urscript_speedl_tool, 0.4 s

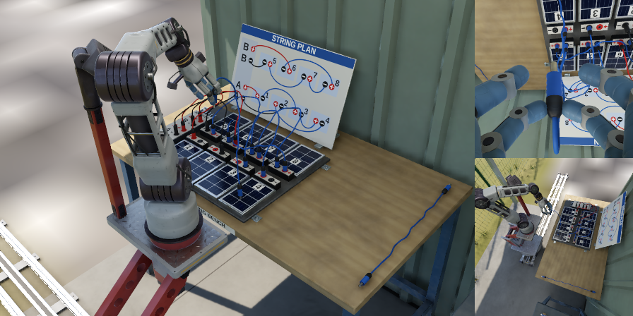R -131 783 1442, 39 89 23, -63 7 77, 43, tips 18 -29 147, 18 30 147, -18 14 144, -18 -14 144. Camera 1267, -3 58 81, 100 6 0

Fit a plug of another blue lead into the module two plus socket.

speedl(in_tool([-0.014, 0.162, 0.216, 0.35, 0.05, 0.03]), a=5)
rq_move(168)
set_thumb([0.000, 0.000, 0.000])
set_index([0.000, 0.000, 0.000])
set_middle([0.000, 0.000, 0.000])
set_ring([0.000, 0.000, 0.000])
